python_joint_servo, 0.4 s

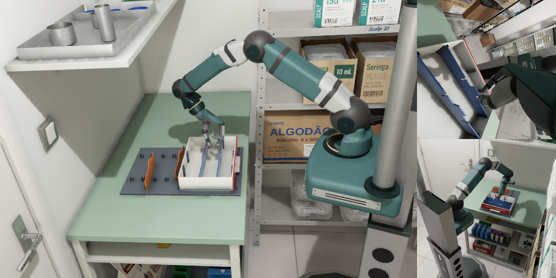R joints 3 51 77 91 143, 532 -17 125, -10 37 -92, -90 -43 -7, 2, tips 15 34 124, 16 59 125, 6 43 74. Torso joints 709. Base. Camera -49 1082 920, 41 -75 -53, -90 -43 -8
arm.servo_j([0.054, 0.888, 1.342, 1.587, 2.492])
arm.gripper.move(0.002)
arm.move_thumb(0.015, 0.034, 0.124)
arm.move_index(0.016, 0.059, 0.125)
arm.move_middle(0.006, 0.043, 0.074)
torso.move(0.709)
base.move(0.000, 0.000, 0.000)

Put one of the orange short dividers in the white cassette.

arm.servo_j([0.075, 0.788, 1.449, 1.297, 1.887])
arm.move_thumb(0.016, 0.034, 0.124)
